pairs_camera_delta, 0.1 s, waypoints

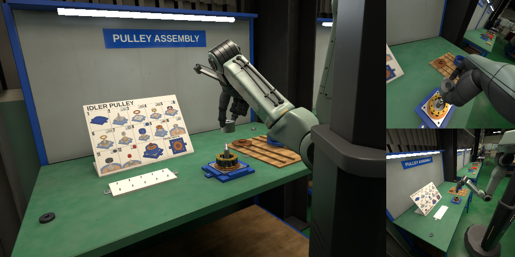R 126 -28 813, -12 88 45, 69 -25 68, 26, tips 20 25 149, 20 87 150, 8 54 76, -13 52 67. Base. Camera 352, -7 -97 -23

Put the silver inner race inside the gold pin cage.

position x=-10 y=+33 z=-5 rotation rx=-0.5 ry=+0.0 rz=+0.2 grip=-15 thumb thumb_x=+3 thumb_y=+26 thumb_z=-6 index index_x=+3 index_y=-25 index_z=-7 middle middle_x=+0 middle_y=+0 middle_z=+0 ring ring_x=+0 ring_y=+0 ring_z=+0 | base forward=+0 left=+0 turn_left=-0.1
